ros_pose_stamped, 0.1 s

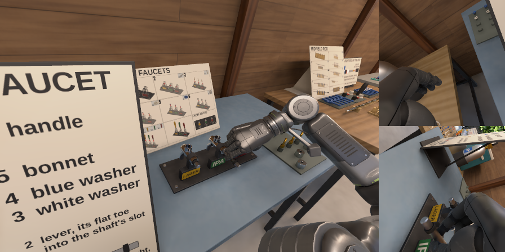R 272 -428 94, 43 6 -90, 18 97 15, 1, tips 16 35 124, 16 57 125, 7 45 63, -10 43 56, -22 42 51. L 339 268 237, 0 0 -100, -100 0 0, 96, tips 15 12 123, 21 -106 124, 4 -106 125, -13 -107 122, -28 -104 102. Base. Head -45 29. Camera 127 -65 440, 55 -61 -57, -69 -71 10
right_pose: {position: {x: 0.2717, y: -0.4280, z: 0.0936}, orientation: {x: 0.105, y: 0.969, z: 0.054, w: 0.217}}
right_gripper: {position: 0.0007}
right_thumb: {thumb_x: 0.0160, thumb_y: 0.0353, thumb_z: 0.1243}
right_index: {index_x: 0.0159, index_y: 0.0567, index_z: 0.1253}
right_middle: {middle_x: 0.0066, middle_y: 0.0453, middle_z: 0.0626}
right_ring: {ring_x: -0.0104, ring_y: 0.0430, ring_z: 0.0559}
right_little: {little_x: -0.0220, little_y: 0.0418, little_z: 0.0511}
left_pose: {position: {x: 0.3393, y: 0.2683, z: 0.2372}, orientation: {x: -0.708, y: 0.706, z: -0.002, w: 0.000}}
left_gripper: {position: 0.0960}
left_thumb: {thumb_x: 0.0151, thumb_y: 0.0120, thumb_z: 0.1231}
left_index: {index_x: 0.0211, index_y: -0.1057, index_z: 0.1242}
left_middle: {middle_x: 0.0040, middle_y: -0.1062, middle_z: 0.1253}
left_ring: {ring_x: -0.0125, ring_y: -0.1069, ring_z: 0.1215}
left_little: {little_x: -0.0281, little_y: -0.1044, little_z: 0.1022}
base: {forward: 0.0000, left: 0.0000, turn_left: 0.000}
head: {pan: -0.778, tilt: 0.504}

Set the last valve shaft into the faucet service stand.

right_pose: {position: {x: 0.2811, y: -0.4304, z: 0.0940}, orientation: {x: 0.105, y: 0.969, z: 0.054, w: 0.217}}
right_gripper: {position: 0.0000}
right_thumb: {thumb_x: 0.0180, thumb_y: 0.0504, thumb_z: 0.1192}
right_index: {index_x: 0.0188, index_y: 0.0429, index_z: 0.1204}
right_middle: {middle_x: 0.0065, middle_y: 0.0446, middle_z: 0.0625}
right_ring: {ring_x: -0.0102, ring_y: 0.0425, ring_z: 0.0560}
right_little: {little_x: -0.0214, little_y: 0.0411, little_z: 0.0512}
left_pose: {position: {x: 0.3392, y: 0.2684, z: 0.2372}, orientation: {x: -0.708, y: 0.706, z: -0.001, w: 0.000}}
base: {forward: 0.0001, left: -0.0001, turn_left: 0.000}
head: {pan: -0.776, tilt: 0.504}
